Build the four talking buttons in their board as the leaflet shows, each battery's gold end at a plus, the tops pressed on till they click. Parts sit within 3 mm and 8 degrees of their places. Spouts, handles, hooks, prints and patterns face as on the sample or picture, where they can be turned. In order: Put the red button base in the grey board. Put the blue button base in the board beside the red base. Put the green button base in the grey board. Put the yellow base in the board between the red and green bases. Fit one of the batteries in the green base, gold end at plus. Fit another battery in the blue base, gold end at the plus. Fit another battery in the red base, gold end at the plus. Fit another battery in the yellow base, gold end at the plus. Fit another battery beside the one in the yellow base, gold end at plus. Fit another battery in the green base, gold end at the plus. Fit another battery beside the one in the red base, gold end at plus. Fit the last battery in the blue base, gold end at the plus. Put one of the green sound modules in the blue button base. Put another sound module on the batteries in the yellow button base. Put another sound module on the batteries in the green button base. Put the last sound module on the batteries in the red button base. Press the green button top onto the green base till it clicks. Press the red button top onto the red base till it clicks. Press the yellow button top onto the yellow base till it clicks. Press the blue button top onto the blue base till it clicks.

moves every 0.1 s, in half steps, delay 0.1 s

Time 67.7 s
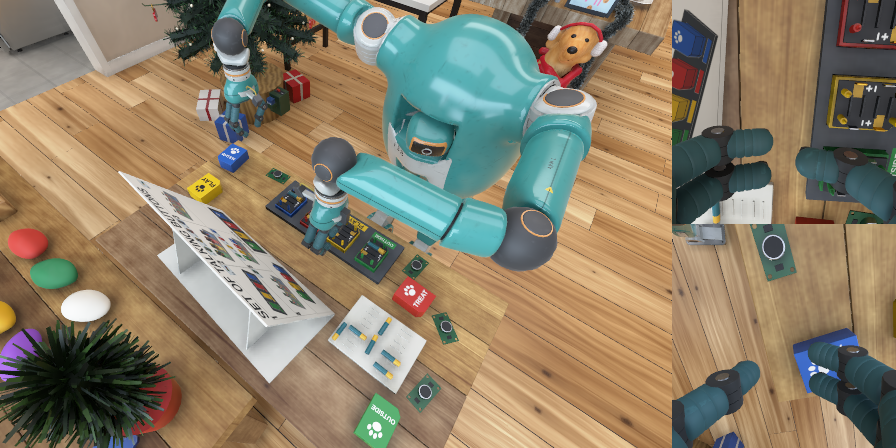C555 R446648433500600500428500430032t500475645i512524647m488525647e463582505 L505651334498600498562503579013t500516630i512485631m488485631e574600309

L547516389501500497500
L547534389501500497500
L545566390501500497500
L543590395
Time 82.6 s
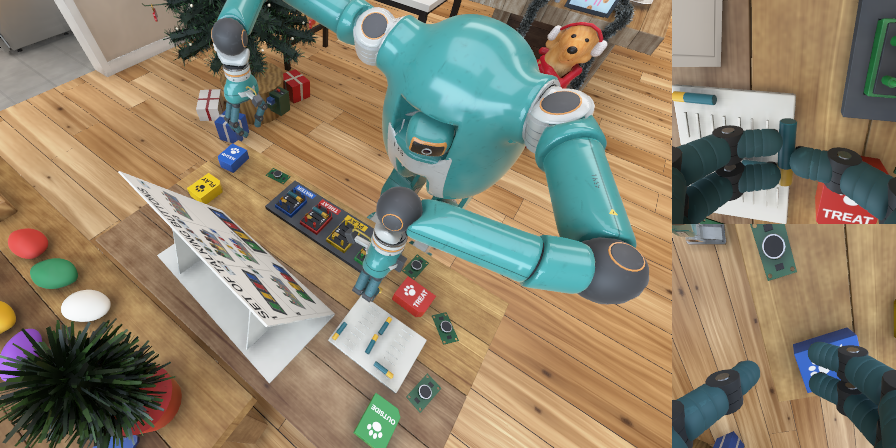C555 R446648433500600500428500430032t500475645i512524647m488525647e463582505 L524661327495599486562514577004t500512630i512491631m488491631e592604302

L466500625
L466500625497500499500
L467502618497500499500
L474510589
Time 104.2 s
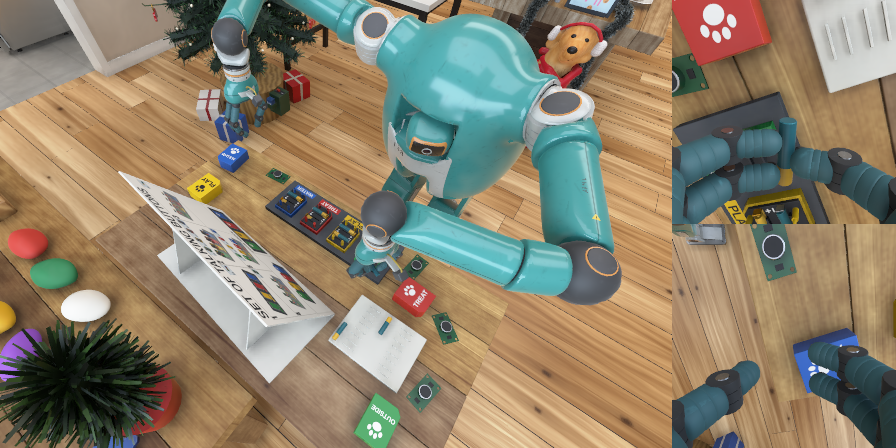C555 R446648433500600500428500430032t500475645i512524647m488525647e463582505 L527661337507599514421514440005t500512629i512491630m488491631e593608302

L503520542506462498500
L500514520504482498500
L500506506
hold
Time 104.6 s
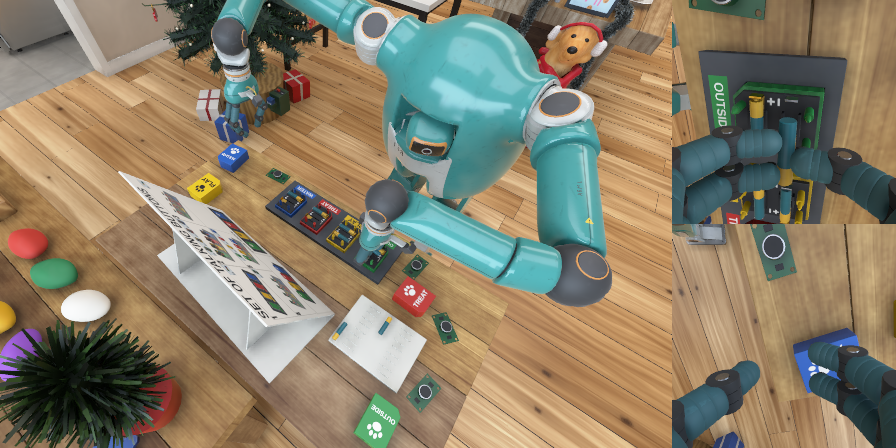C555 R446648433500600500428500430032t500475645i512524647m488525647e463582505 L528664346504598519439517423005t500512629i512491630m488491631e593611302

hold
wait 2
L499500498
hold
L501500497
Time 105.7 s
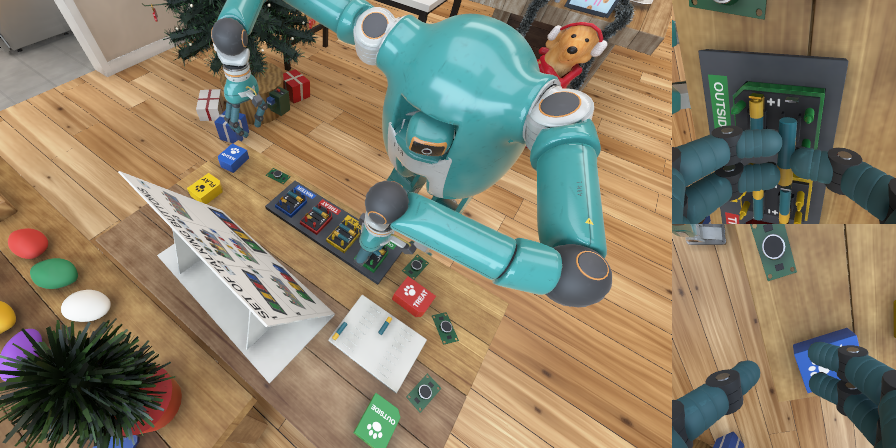C555 R446648433500600500428500430032t500475645i512524647m488525647e463582505 L528664345504598519438517423005t500512629i512491630m488491631e593611302

L500530504
L499526503
L500518500
L501512502
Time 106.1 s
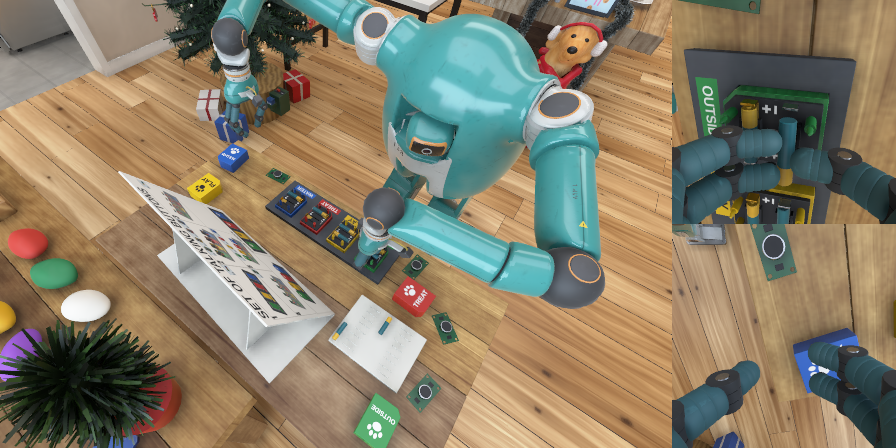C555 R446648433500600500428500430032t500475645i512524647m488525647e463582505 L528670346504598519438518423005t500512629i512491630m488491631e593614302

L503506501
L504504498
L503504497
L501506497
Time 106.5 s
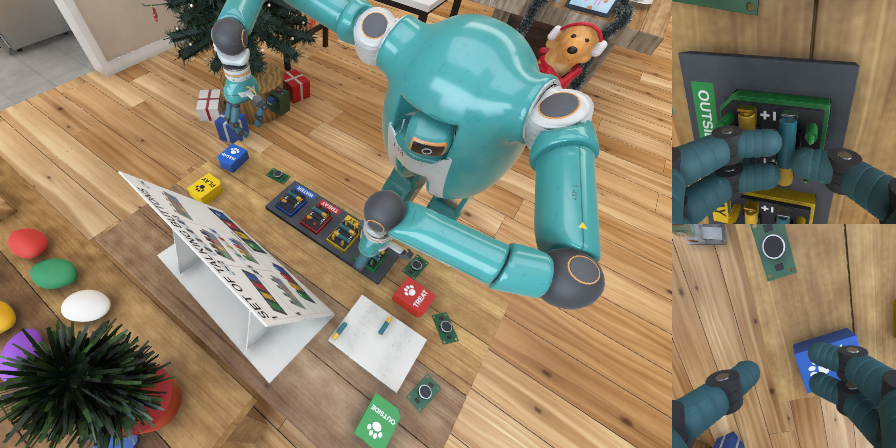C555 R446648433500600500428500430032t500475645i512524647m488525647e463582505 L528671346504598519438518423005t500512629i512491630m488491631e594615302

L500508500
L498510501
L500508500
L500508500
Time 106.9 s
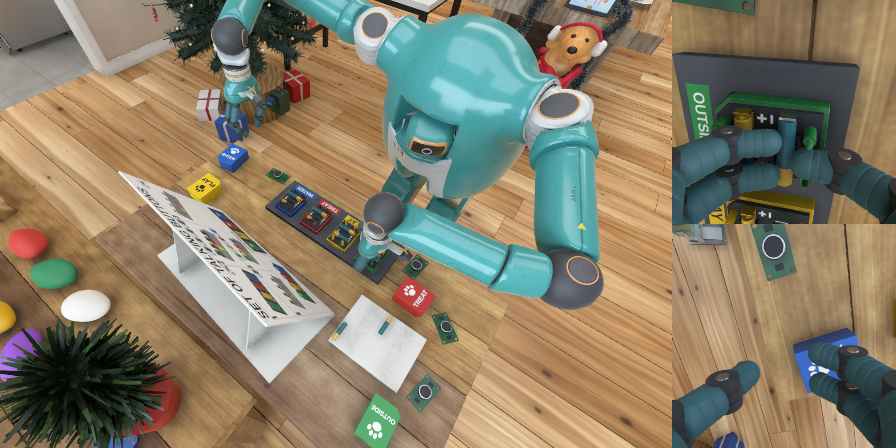C555 R446648433500600500428500430032t500475645i512524647m488525647e463582505 L528672346504598519438517423005t500512629i512490630m488490631e594615302

hold
L500506500500500500500
hold
L501504502t500498499i500502500m500502499
L501500502t500501500i500501500m500501500
L500498500t500502500i500498500m500498500
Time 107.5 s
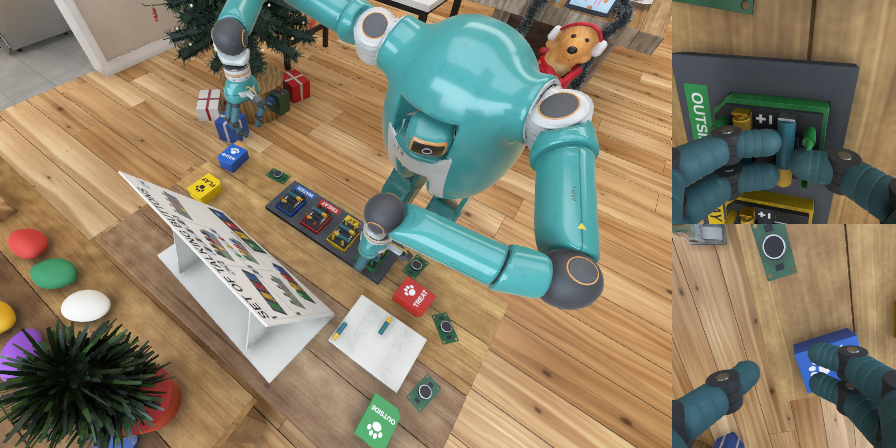C555 R446649433500600500428500430032t500475645i512524647m488525647e463582505 L528672346504598519438517423005t500512628i512490631m488490631e594615302

L500496500t500503500i500497500m500497500
L499492498495500498500i500496500m500496500
L496486495486500493500t500501500
L491488493482500494500t500500501i500498500m500498500
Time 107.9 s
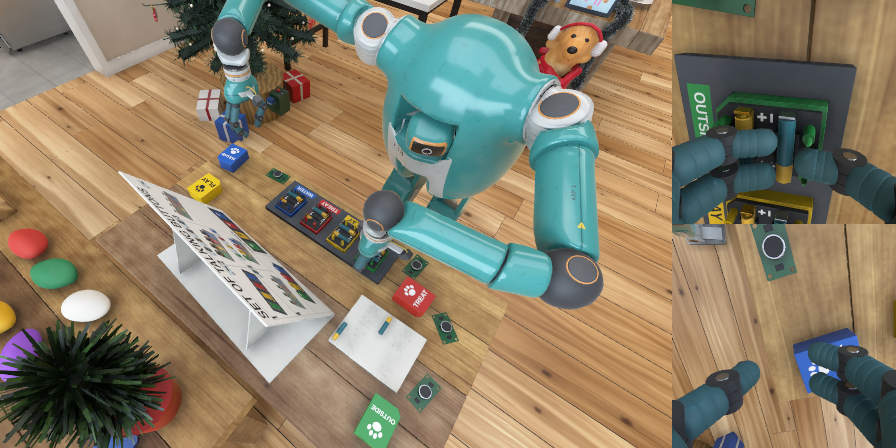C555 R446648433500600500428500430032t500475645i512524647m488525647e463582505 L528671345506599514439515422011t500515628i512487631m488487631e591614303

L488492488483500501500t500500501
L491498489487500505500
L495504493
L498512496
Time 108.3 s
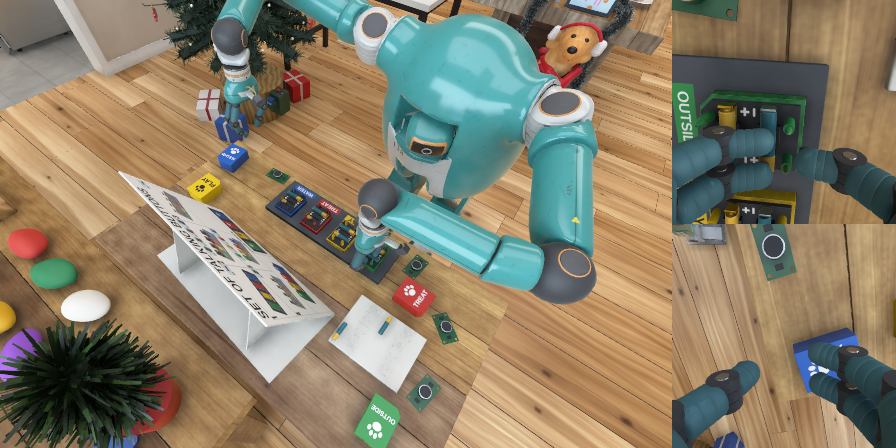C555 R446648433500600500428500430032t500475645i512524647m488525647e463582505 L526670343504600505439507421012t500515629i512486631m488486631e589612303

L500520500
L501526502
L503534503502500499500m500499501
L503536501
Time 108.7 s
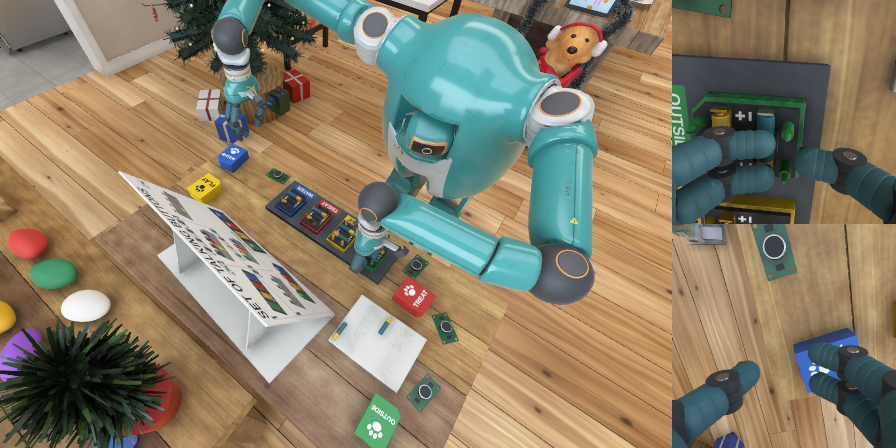C555 R446648433500600500428500430032t500475645i512524647m488525647e463582505 L526672343504600506438507422010t500515629i512488627m488488627e589614304

Li500497505m500496505
Li500496507m500495507
Li500495508m500494508
Li500495509m500493509
L501520497t500501500i500494510m500493510
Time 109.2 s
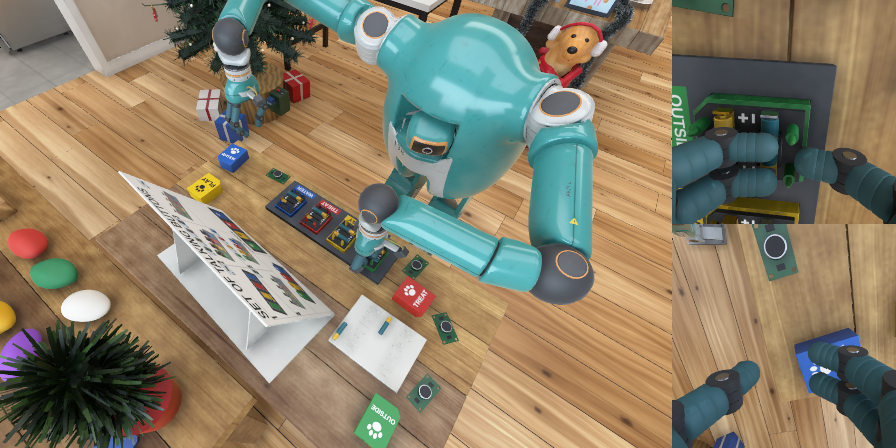C555 R447649433500600500428500430032t500475645i512524647m488525647e463582504 L526673344504600507438508422009t500515629i512488625m488489625e589614304

L501506497i500493511m500492511
L501498497i500492510m500491510
L502494499i500492508m500491508
L503486497500506500500
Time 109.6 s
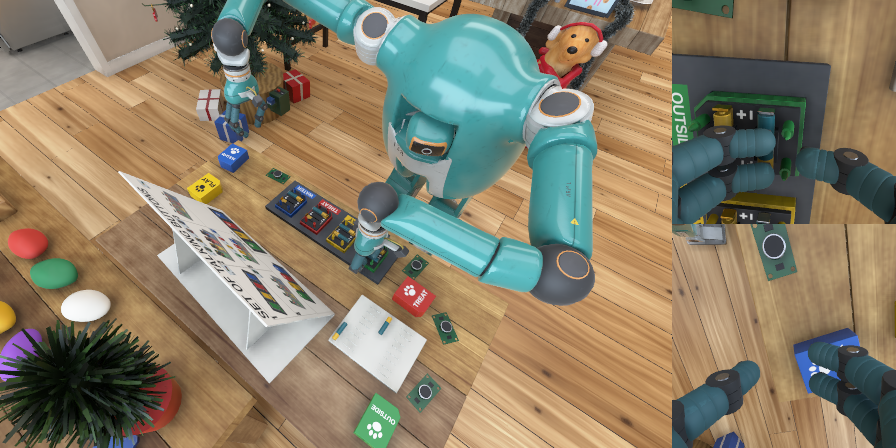C555 R446649433500600500428500430032t500475645i512524647m488525647e463582505 L526670343504600506439508421014t500516630i512484634m488484634e589613303

L506474489498518501500m500494503
L508462466496540502500i500500499m500500498
L511456443497566503500i500504495m500505495
L516464428497584503500i500505494m500505494
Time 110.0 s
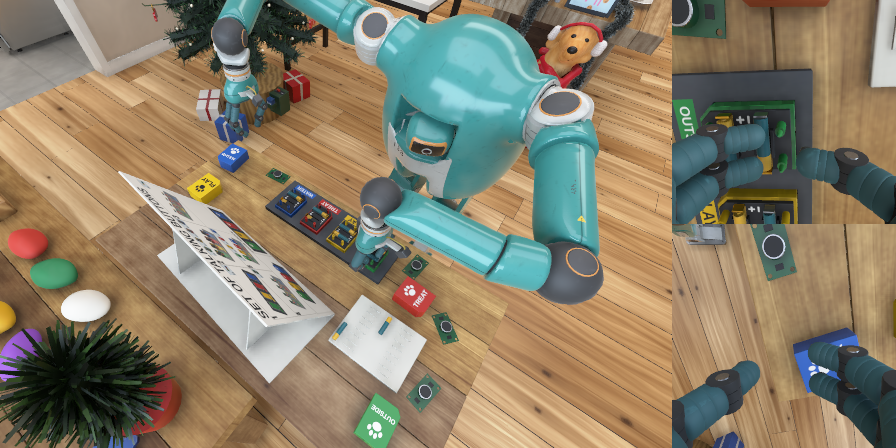C555 R446648433500600500428500430032t500475645i512524647m488525647e463582505 L527664338505600504423506437018t500516629i512481636m488481635e593608302

L516484424498588505500m500504496
L516498424498590505500
L516502424498590505500
L517510426500590504500
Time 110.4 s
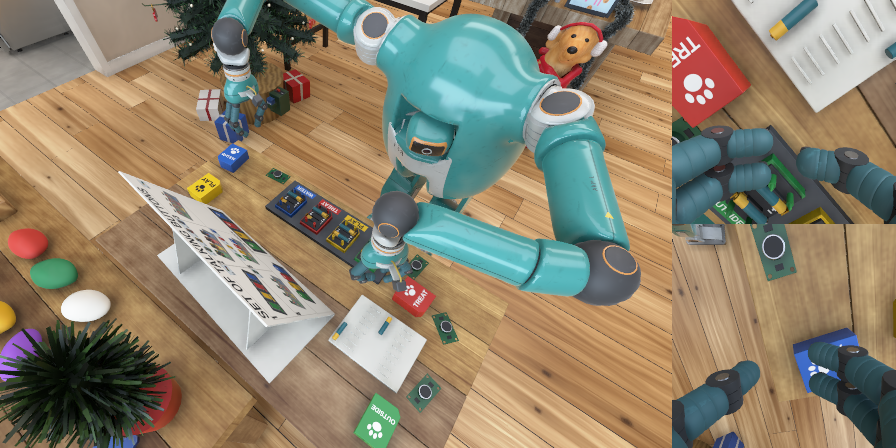C555 R446648433500600500428500430032t500475645i512524647m488525647e463582505 L530661322503600500400503497014t500516630i512485631m488485631e602605300

L517528426500590504500
L515542437500576504500
L510546457499554503500
L505534476498530501500
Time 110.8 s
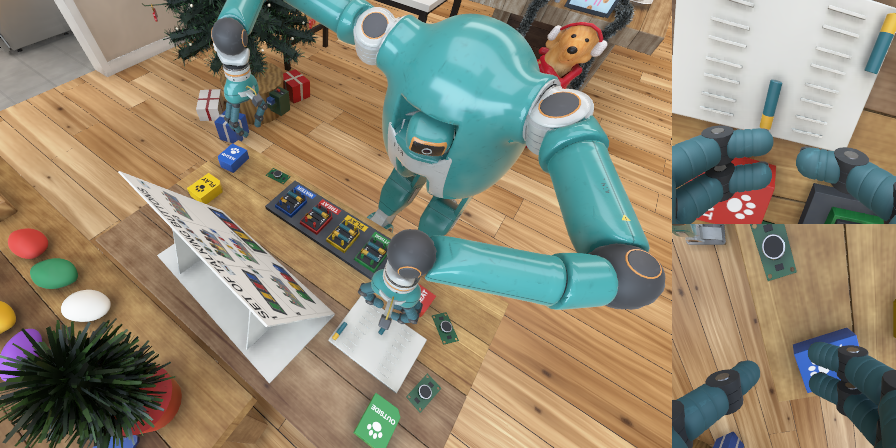C555 R446648433500600500428500430032t500475645i512524647m488525647e463582505 L533667307500600500415500553014t500516630i512485631m488485631e608607299

L502516490500512500500
hold
hold
hold
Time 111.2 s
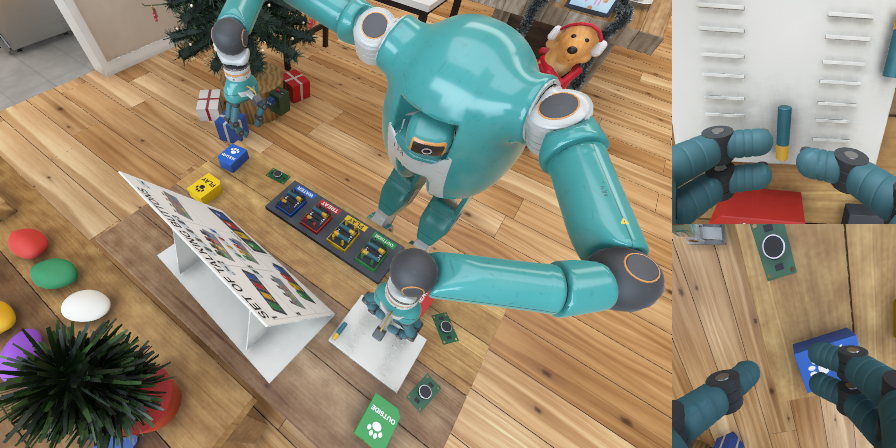C555 R446648433500600500428500430032t500475645i512524647m488525647e463582505 L533670305500600500420500561013t500516630i512485631m488485631e608608299

L500508500
L500518500
L500526500
L500528500
L501526502
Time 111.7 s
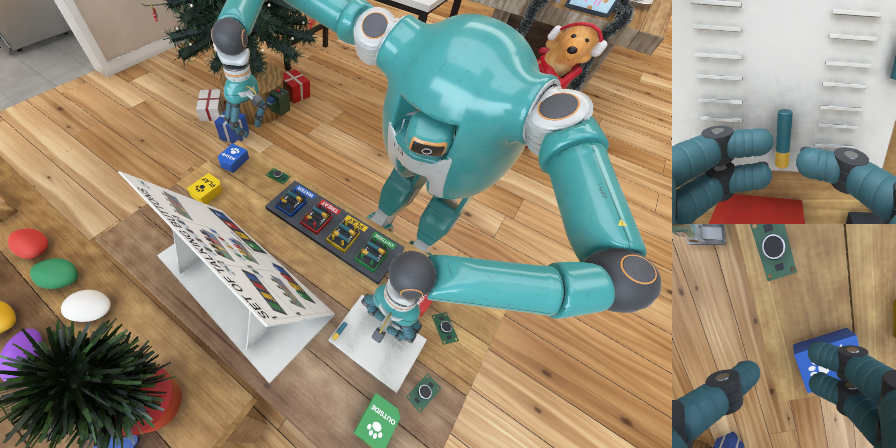C555 R446648433500600500428500430032t500475645i512524647m488525647e463582505 L533674305500600500420500560013t500516630i512485631m488485631e608610299

L501518502
L500510500
hold
hold
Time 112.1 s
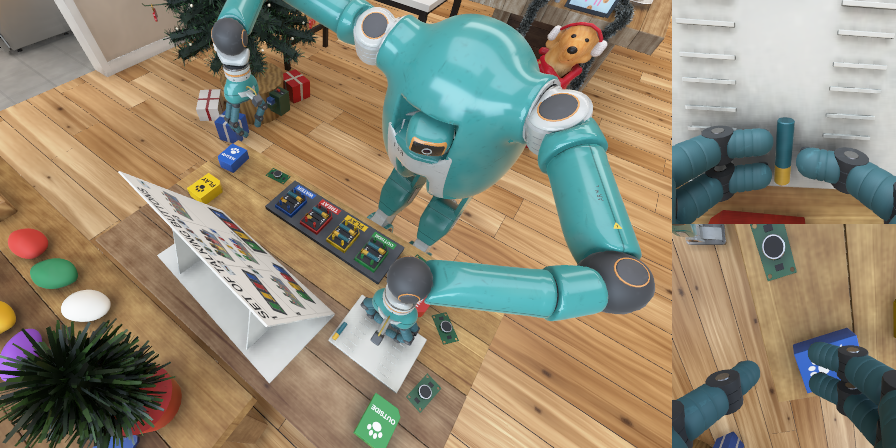C555 R446648433500600500428500430032t500475645i512524647m488525647e463582505 L533678305500600500420500560013t500516630i512485631m488485631e608611300

Lt500497500i500504500m500504500
Lt500496500i500505500m500505500
Lt500496500i500505500m500505500
Lt500496500i500505500m500505500
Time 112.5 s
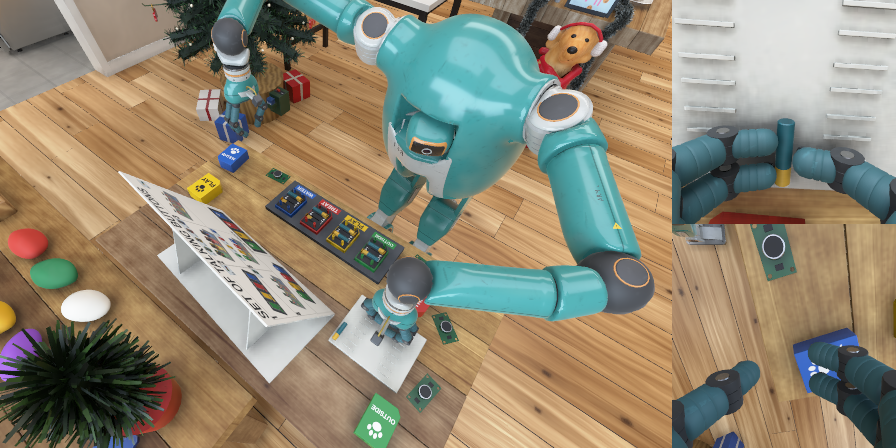C555 R446648433500600500428500430032t500475645i512524647m488525647e463582505 L533678305500600500420500560006t500513630i512490631m488489631e608611300

Lt500501500i500502500m500501500
Lt500499498i500501499m500501499
Lt500497497i500502498m500502498
Lt500497498
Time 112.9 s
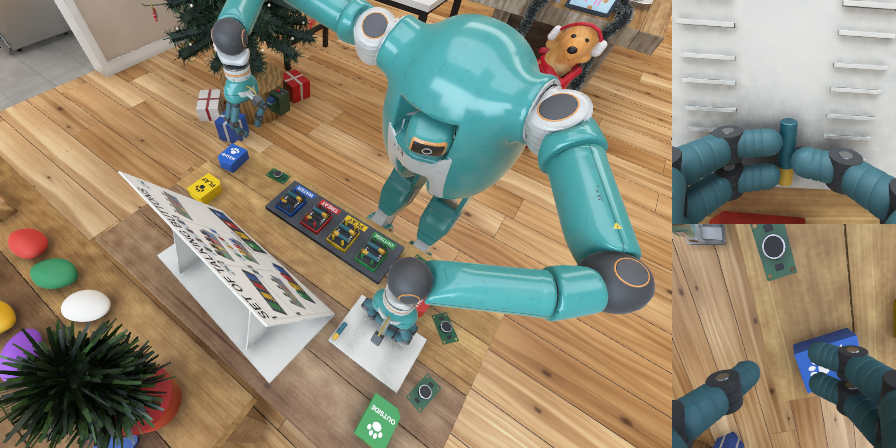C555 R446648433500600500428500430032t500475645i512524647m488525647e463582505 L533677305500600500420500560005t500513629i512491630m488491630e608611300

Lt500496498i500503499m500503499
hold
Lt500495498m500504499
Lt500495497i500504498m500504498
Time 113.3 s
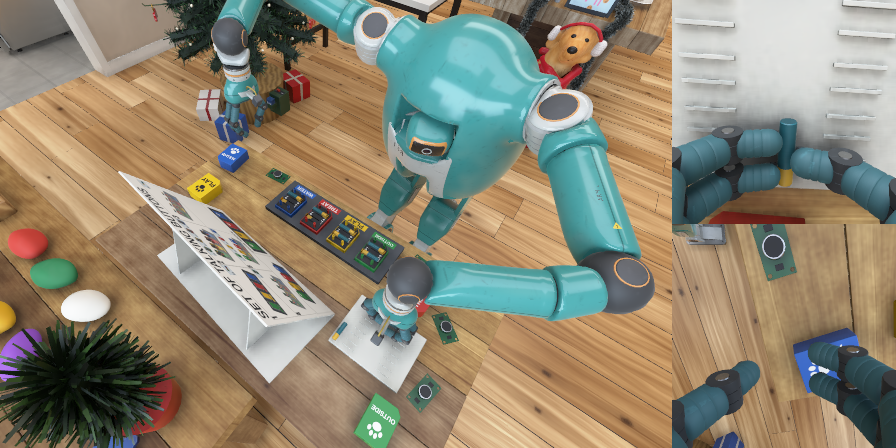C555 R446648433500600500428500430032t500475645i512524647m488525647e463582505 L533677305500600500420500560005t500512629i512491631m488491631e608611300

L500496500
L497486503500498500500e497486499
L489472515500490500500
L477462533499478498500
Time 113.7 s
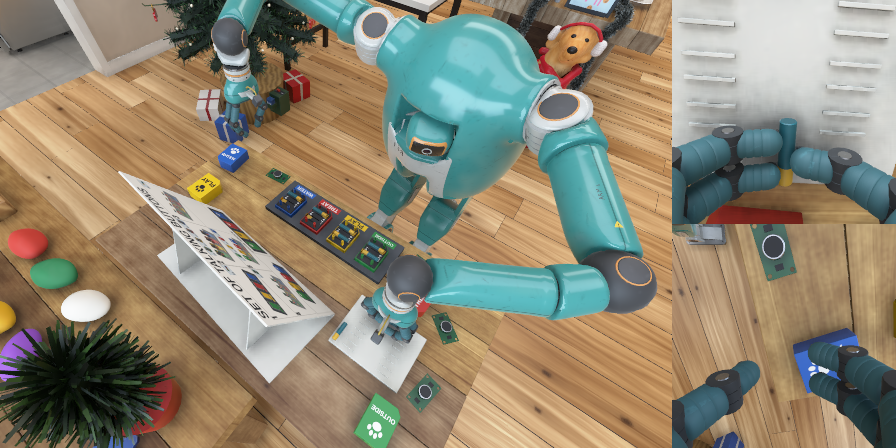C555 R446648433500600500428500430032t500475645i512524647m488525647e463582505 L532674306500600500418500558005t500513629i512491631m488491631e607609299

L459454567500456494500
L441446596501436491500
L433450608502428490500
L432460611505426491500
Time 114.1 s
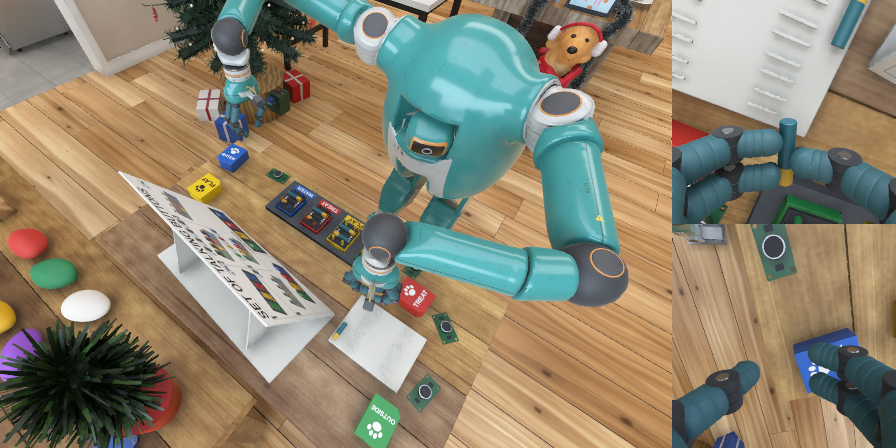C555 R446648433500600500428500430032t500475645i512524647m488525647e463582505 L522664325505600501402505520005t500513629i512491631m488491631e591607302

L434478610507426491500
L435492608507426491500
L435500608508426492500
L435500608508426494500
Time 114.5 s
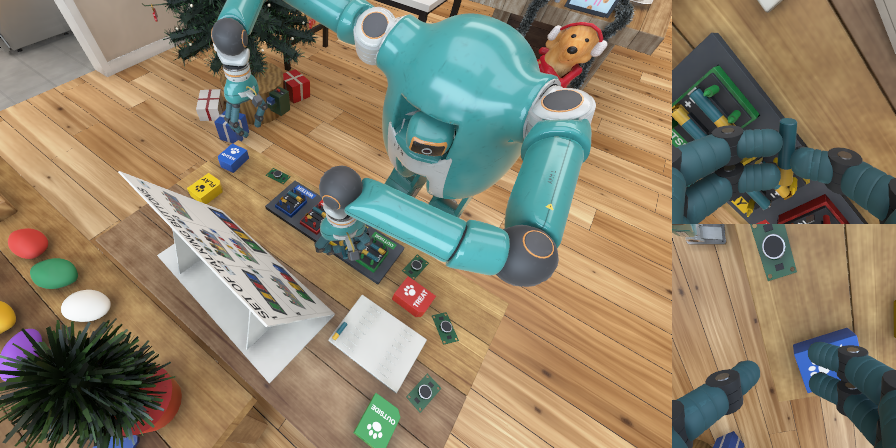C555 R446648433500600500428500430032t500475645i512524647m488525647e463582505 L508661349509599509407511466005t500513629i512491631m488491631e571609311

L435500608508426494500
L439502604508430494500
L455510578507448497500
L472518547504466500500
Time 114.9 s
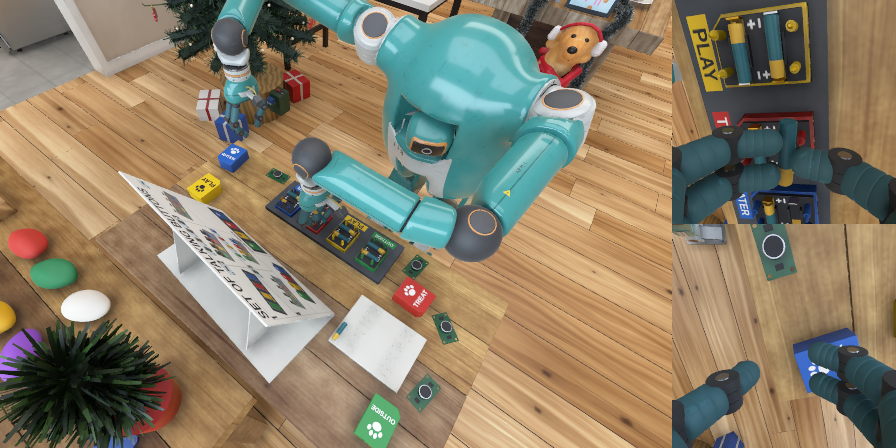C555 R446648433500600500428500430032t500475645i512524647m488525647e463582505 L495662370506598518433517427005t500513629i512491631m488491631e557612322

L489514520503484501500
hold
hold
L499500498500500500500
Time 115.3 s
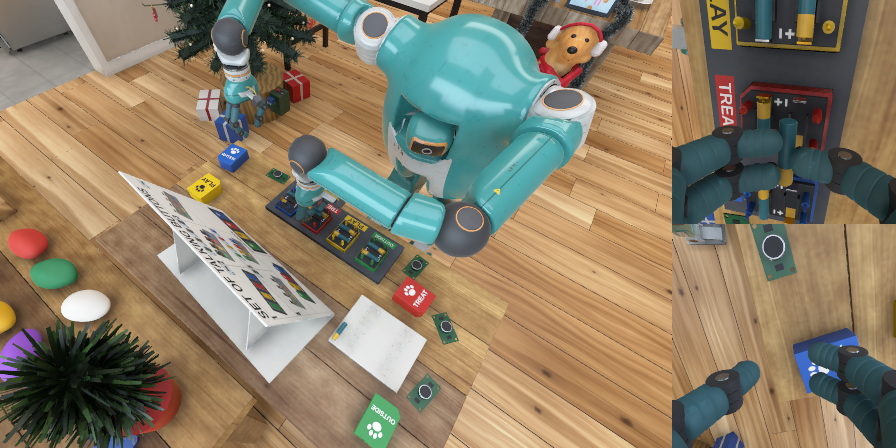C555 R446648433500600500428500430032t500475645i512524647m488525647e463582505 L494664373504598519439517423005t500513629i512491631m488491631e556613324

hold
L500502500
L497514499
L496528500500502500500
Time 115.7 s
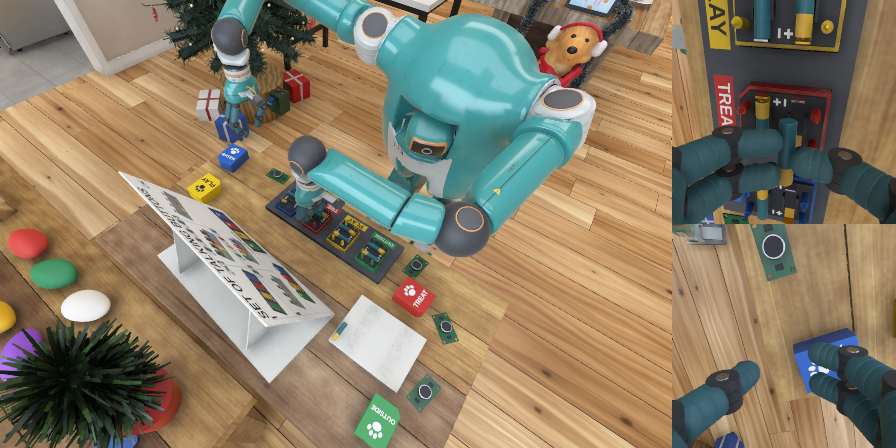C555 R446648433500600500428500430032t500475645i512524647m488525647e463582505 L493665373504598519439517423005t500513629i512491631m488491631e556614324

L497530499
L498522501
L500516500
L500510500
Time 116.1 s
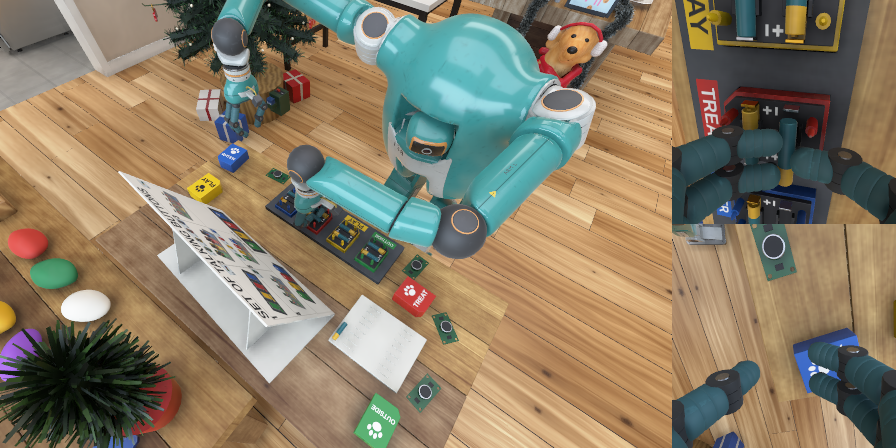C555 R446648433500600500428500430032t500475645i512524647m488525647e463582505 L493670373504598519438517423005t500513629i512491631m488491631e556616325

L501504497
L503502497
L504504498
L502508499
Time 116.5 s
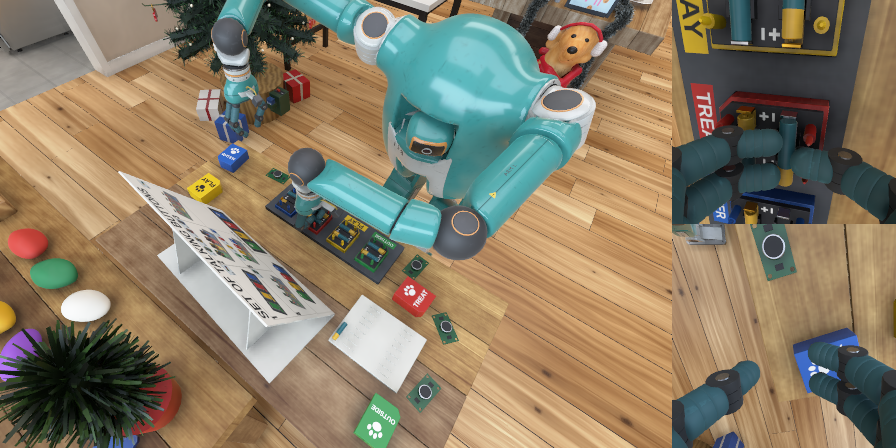C555 R446648433500600500428500430032t500475645i512524647m488525647e463582505 L493671372504598519438517423005t500513629i512491631m488491631e557617324

L500510500
L498510501
hold
hold
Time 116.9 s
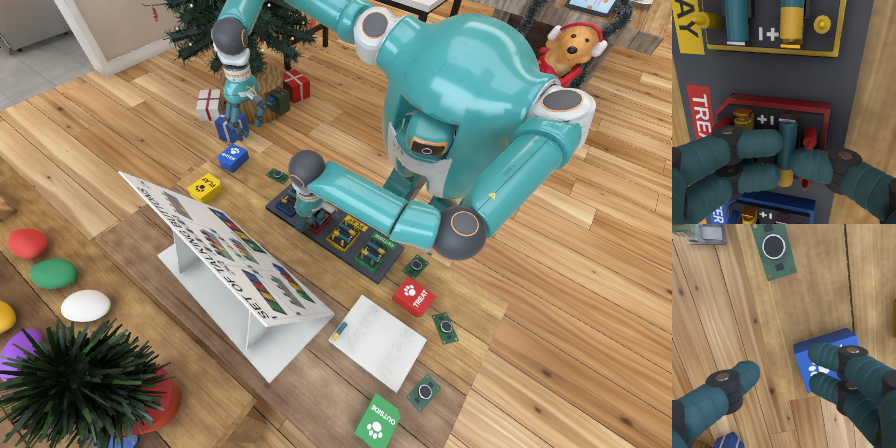C555 R446648433500600500428500430032t500475645i512524647m488525647e463582505 L493672372504598519438517423005t500512629i512491630m488491630e557617324

hold
L500504500t500497499i500502499m500502499
L500500500t500500501i500501500m500501500
L500498500t500502500i500499500m500499500
L500494500497500499500t500503500i500497500m500497500
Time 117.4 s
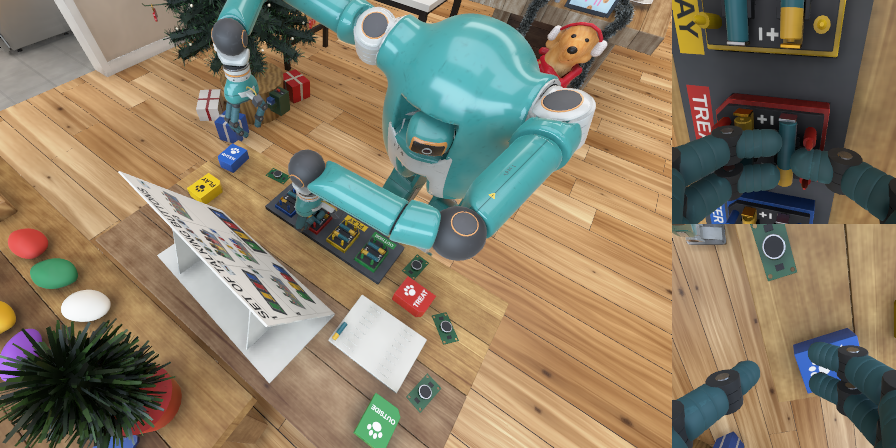C555 R446649433500600500428500430032t500475645i512524647m488525647e463582505 L493672372504598519438517423005t500513629i512490630m488490630e557617324

L497490497491500495500t500504500i500496500m500496500
L491488495484500492500t500502500i500496500m500496500
L490490491481500497500
L489494489485500506500
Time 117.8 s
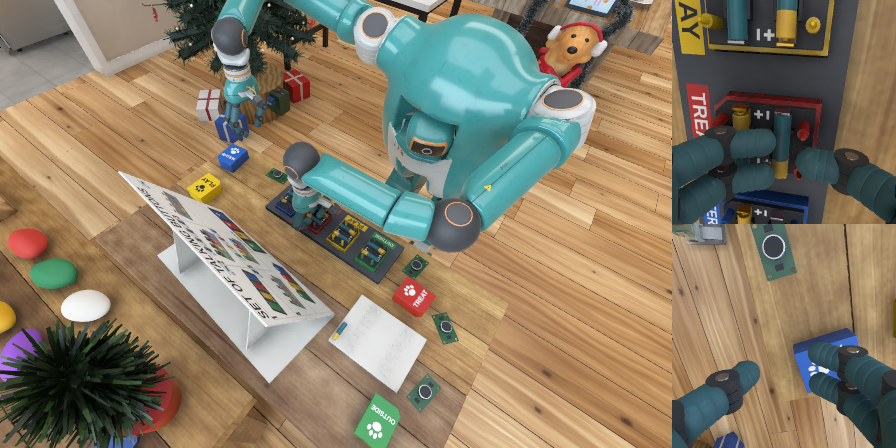C555 R446648433500600500428500430032t500475645i512524647m488525647e463582505 L491669371506600508439510422013t500516629i512486630m488486630e553613328

L494502490492500506500
L497508493
L499516498
L501524502
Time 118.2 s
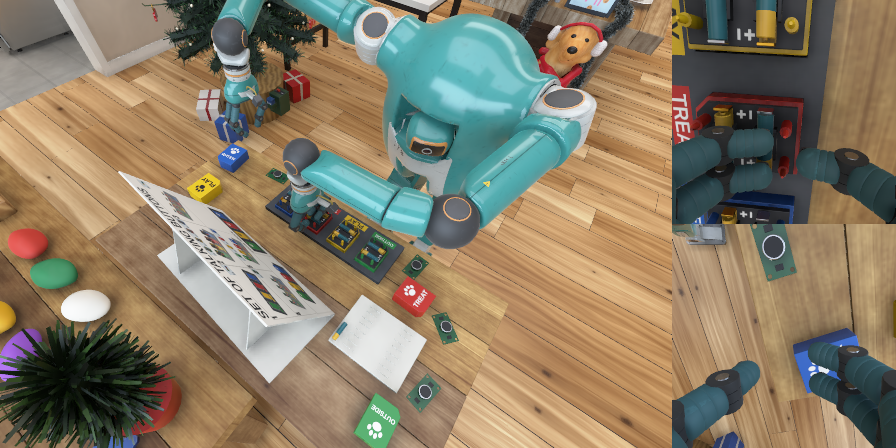C555 R446648433500600500428500430032t500475645i512524647m488525647e463582505 L491671369504600505438507422013t500516629i512486630m488486630e553613328

L502530504
L503536503i500499502m500499502
L502534499m500497504
L501532497i500497506m500496506
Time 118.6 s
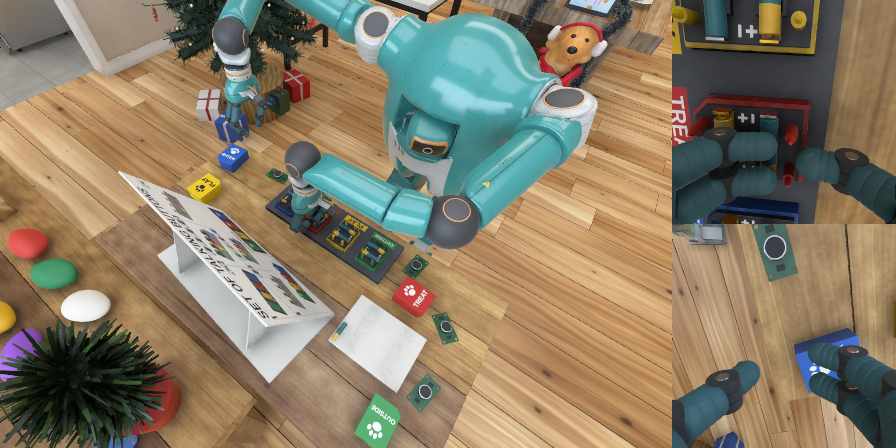C555 R447648433500600500428500430032t500475645i512524647m488525647e463582505 L491672370504600506438507422010t500516629i512488625m488489626e553614328

L501530497499498498500i500495507m500495507
Li500495508m500494508
L500528496i500494509m500493509
L498514496i500493510m500492510
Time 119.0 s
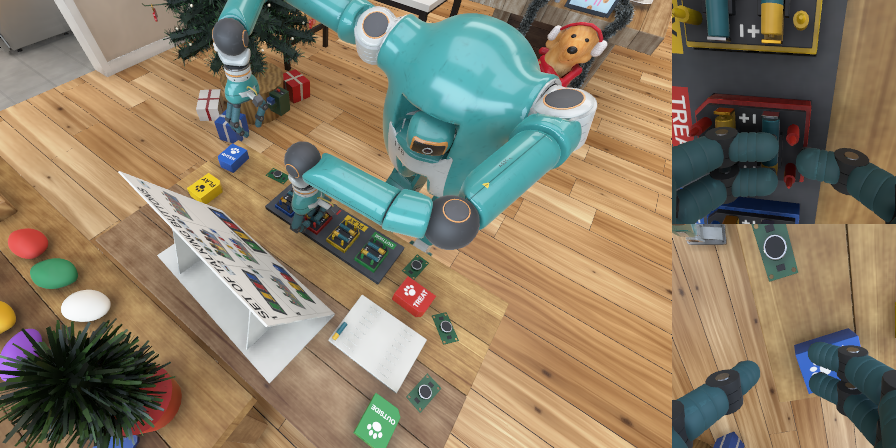C555 R447649433500600500428500430032t500475645i512524647m488525647e463582504 L491672370504600507439508422010t500516629i512488626m488489626e553614328

L499500498i500492511m500491510
L502496499i500492509m500491508
L504492498m500492506
L512480486
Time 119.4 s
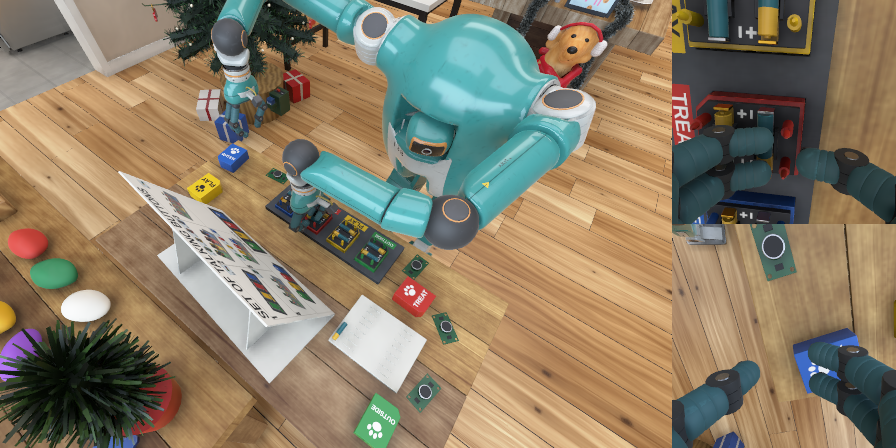C555 R446649433500600500428500430032t500475645i512524647m488525647e463582505 L491670369505600506439508421016t500516629i512484635m488483635e553613327

L523466467501500502500
L543452432503500503500i500502497m500503496
L560448401503500503500i500504494m500506494
L565460386503500503500i500504495
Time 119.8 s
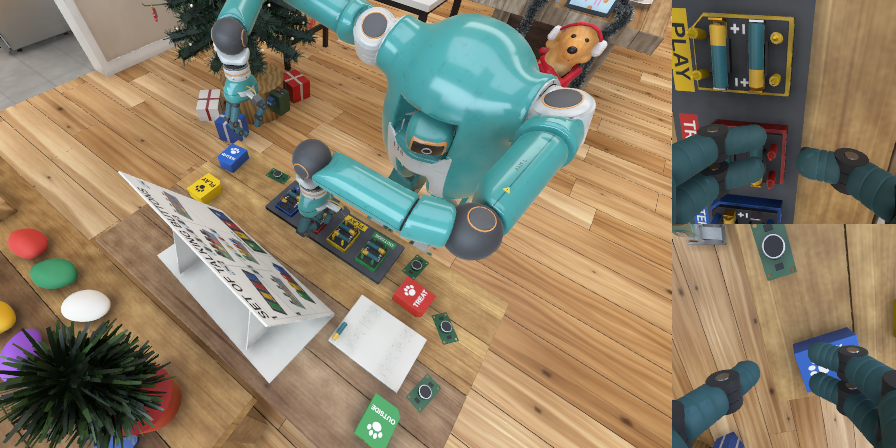C555 R446648433500600500428500430032t500475645i512524647m488525647e463582505 L501659353503600508439508421015t500516629i512484632m488484632e564608316

L562478383505500502500
L556492381505500502500i500501499
L551498379
L539502375503500501500
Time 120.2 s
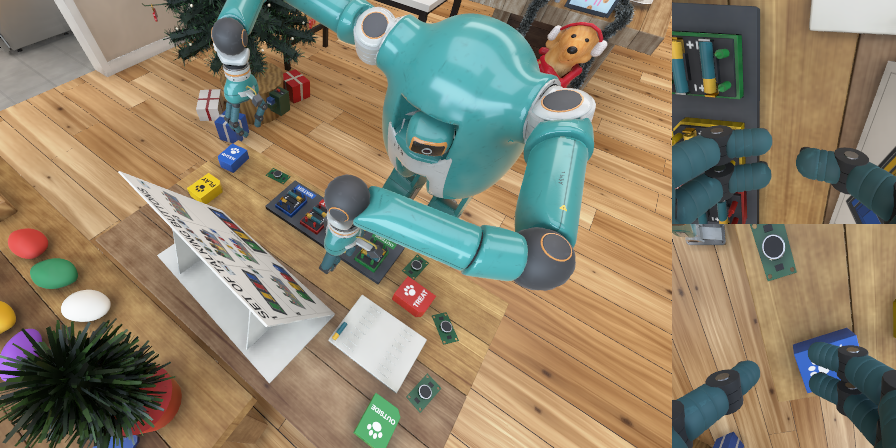C555 R446648433500600500428500430032t500475645i512524647m488525647e463582505 L512657330501599511439509422014t500516629i512485631m488485631e584606305

L523506373503500503500
L494514377503500503500
L468528388503500503500
L458552425
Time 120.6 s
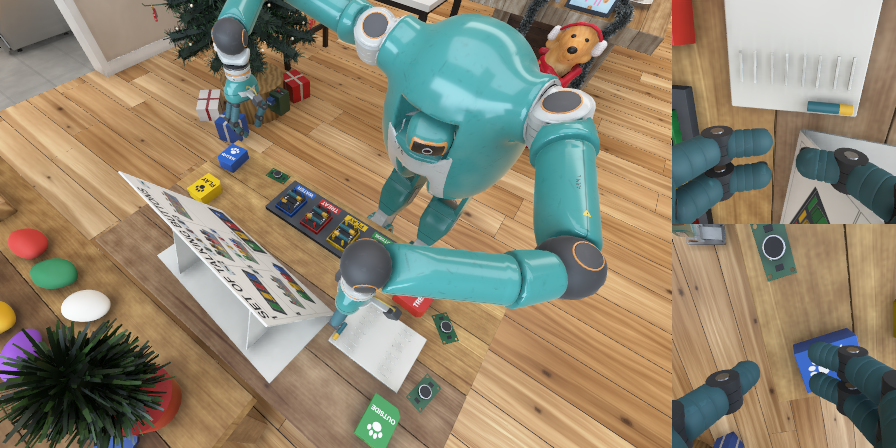C555 R446648433500600500428500430032t500475645i512524647m488525647e463582505 L509661302498599515438511422014t500516629i512485631m488485631e586607304

L462568462
L478558488
L493536499
L498516501
